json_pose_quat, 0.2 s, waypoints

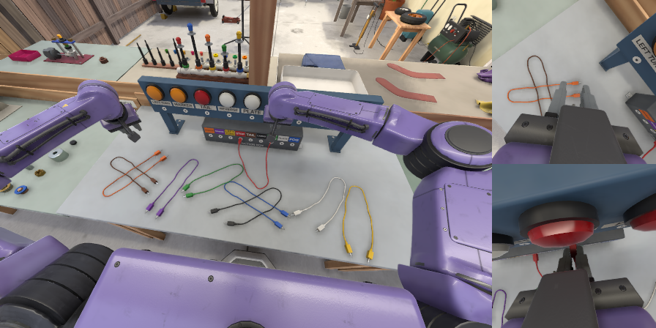R 624 -46 173, 50 -1 -86, -3 -100 0, 12. L 516 485 192, 39 32 -87, 64 -77 0, 30. Base. Head 7 56. Camera 120 9 625, 55 7 -83, 12 -99 0
{"right": {"position": [0.624, -0.046, 0.173], "rotation": [0.004, 0.965, -0.013, 0.261], "gripper": 0.012}, "left": {"position": [0.516, 0.485, 0.192], "rotation": [0.087, -0.908, -0.329, -0.244], "gripper": 0.030}, "base": [0.000, 0.000, 0.000], "head": [0.123, 0.979]}

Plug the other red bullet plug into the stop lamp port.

{"right": {"position": [0.639, -0.046, 0.172], "rotation": [0.003, 0.963, -0.013, 0.268], "gripper": 0.000}, "head": [0.123, 0.971]}
